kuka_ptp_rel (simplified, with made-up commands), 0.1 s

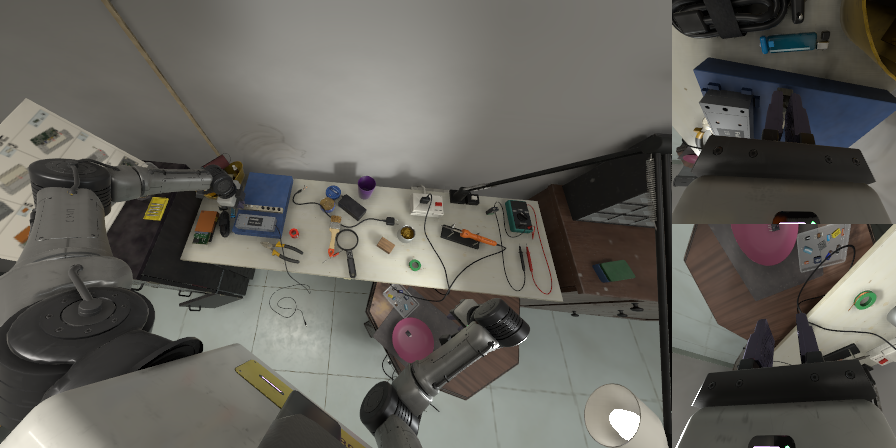R joints 3 -9 14 115 -11 -115 2, 384 -277 169, 0 0 -100, 34 94 0, 30. L joints 36 72 -84 79 81 -43 -54, 350 575 72, 0 0 -100, 90 44 0, 8. Torso joints 493. Base. Head 32 68. Camera 208 30 867, 32 20 -93, 53 -85 0

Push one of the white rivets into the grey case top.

L: PTP_REL {A1 0.32, A2 0.83, A3 0.26, A4 1.20, A5 -0.20, A6 -0.64, A7 0.41}
L: GRIP(0.2)
